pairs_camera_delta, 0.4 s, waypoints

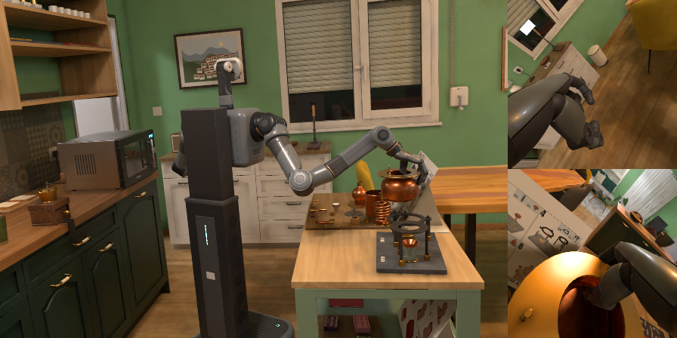R 616 46 1820, 16 97 17, 97 -12 -22, 14, tips 17 33 122, 25 63 123, 6 63 124, -14 59 120. L -126 -119 2721, 8 98 20, -63 20 -75, 17, tips 17 -23 108, 26 -69 109, 6 -44 75, -13 -40 67. Base. Camera 1464, -8 -98 -20

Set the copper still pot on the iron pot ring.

R: position x=-2 y=+37 z=-75 rotation rx=+0.4 ry=-0.6 rz=-1.2 grip=-14 thumb thumb_x=+5 thumb_y=+35 thumb_z=-17 index index_x=-1 index_y=-13 index_z=-4 middle middle_x=+0 middle_y=-17 middle_z=-8 ring ring_x=+0 ring_y=-1 ring_z=+0 | L: position x=-1 y=+1 z=+1 rotation rx=+0.0 ry=+0.1 rz=+0.0 grip=-1 thumb thumb_x=+0 thumb_y=+1 thumb_z=+0 index index_x=+0 index_y=+0 index_z=+0 middle middle_x=+0 middle_y=+0 middle_z=-1 ring ring_x=+0 ring_y=+0 ring_z=-1 | base forward=+0 left=+0 turn_left=+0.0
